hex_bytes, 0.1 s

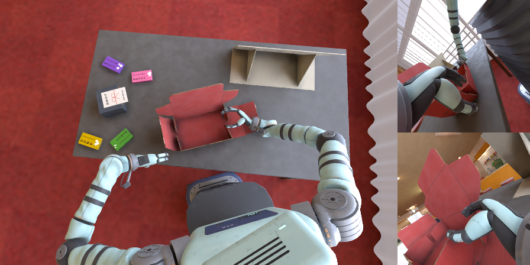R 105 1030 276, -95 7 -30, -31 -13 94, 51, tips 22 12 104, 18 75 105, 7 76 105. L -181 982 91, 30 95 9, -90 31 -30, 53, tips 12 -7 105, 18 -72 105, 3 -72 105. Base. Camera 1886, -2 98 21, 100 2 0

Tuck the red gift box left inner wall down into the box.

80080080080080080044880080080080080080080080080070C82B7F281980E83F57D800800800800800800800800800800800800
